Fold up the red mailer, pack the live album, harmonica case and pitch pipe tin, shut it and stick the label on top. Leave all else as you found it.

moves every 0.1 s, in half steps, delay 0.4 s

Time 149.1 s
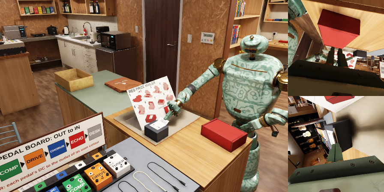C525 R530679541435547441534588532000e592668640 L638666497457566561418500443012e734636474

R491454491
R495454495e486478490
R500450498e485478494
R505448505e488480498
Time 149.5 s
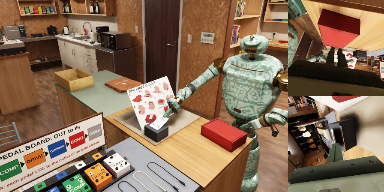C525 R528672540435547441535588532000e590665637 L638666497457566561418500443012e734636474

R507450507
R505466505
hold
hold
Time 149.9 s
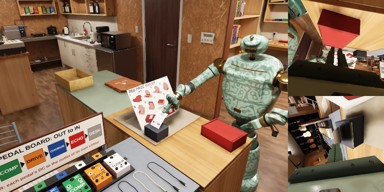C525 R527662539435547441535588532000e588660635 L638666497457566561418500443012e734636474

hold
R533490493498476500500
R569482485498452500500
R588482482500440500500 L500498502
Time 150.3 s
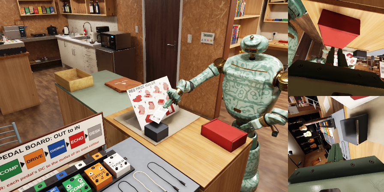C525 R528656540435547441535588532000e587659635 L638666497457566561418500443012e734636474

R594486481500438500500
R602490480500438500500
R608494481500438500500
R615496482500438500500 L500500502
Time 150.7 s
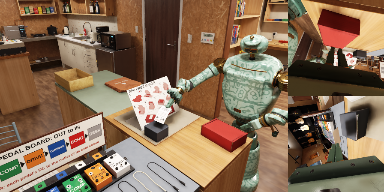C525 R535655538445547431529588536000e586658639 L638666497457566561418500443012e734636474

R615498484498438500500
R615498486498438500500
R615498486500440500500
R610502489500446500500
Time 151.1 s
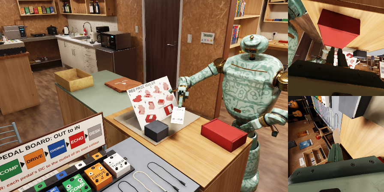C525 R555653534479547414511588546000e584656645 L638666497457566561418500443012e734636474

R604508490500454500500 L500498500500502500500
R597516489500464500500
R591520490500474500500
R588522490500480498500 L500500502
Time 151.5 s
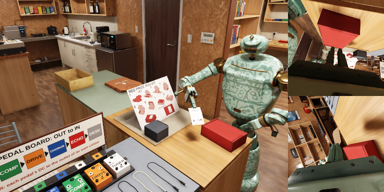C525 R578653530516547413491588546000e584655643 L638666497457566561418500443012e734636474

R586522491500482498500
R586524491500482500500
R580522491500482500500
R550512494
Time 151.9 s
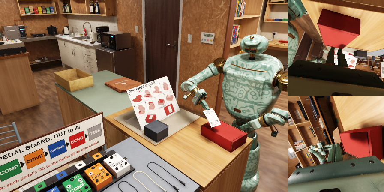C525 R601657527540547421478588542000e586658637 L638666497458566562418500443012e733636474

R520502499500496500500
hold
hold
L500500500
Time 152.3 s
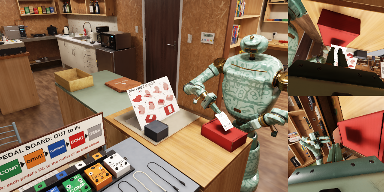C525 R616661525549547426474588539000e589661633 L638667497458566562418500443012e733636474

hold
R498510502 L498500502
R497526505 L497502507
R495540507 L490506516
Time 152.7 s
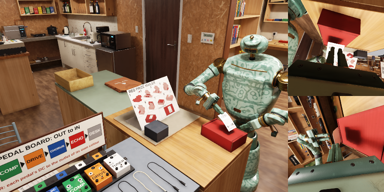C525 R619662525550547427473588539000e589662633 L638666497458566562418500443012e733636474

R494542511 L484512525
R492540513 L479520534
R492538513 L476524538
R494534511 L476526538
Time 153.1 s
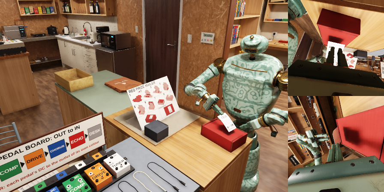C525 R618665526550547427473588539000e590664634 L637667498457566561418500443012e732637474

R495532509 L476528538
R495526507 L479530534498500500500
R497522507 L486532525
R499514504 L492534513
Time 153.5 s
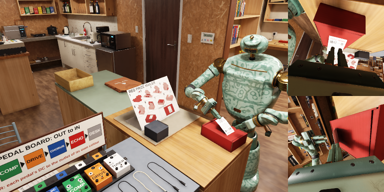C525 R617673528550547427473588539000e592667637 L633671504458566562418500443012e729639474

R500508502 L497536507
R500502500 L498534502
L500532502
R500500502 L500524500
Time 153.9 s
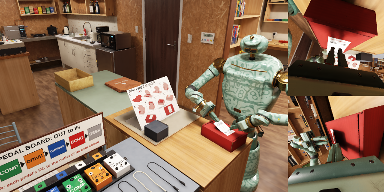C525 R616679530550547427473588539000e594670640 L628678511458567561418500443012e724644476

hold
hold
hold
R498498500502498498515 L504518501
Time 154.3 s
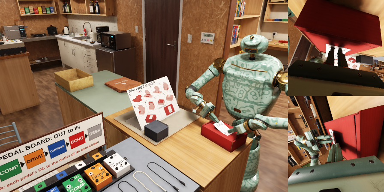C525 R616680530550547427473588538000e594670640 L628683512457566561418499443012e724646477

L504514501
R500496500 L502510502
R499494504 L502506500
R487492518 L502504500
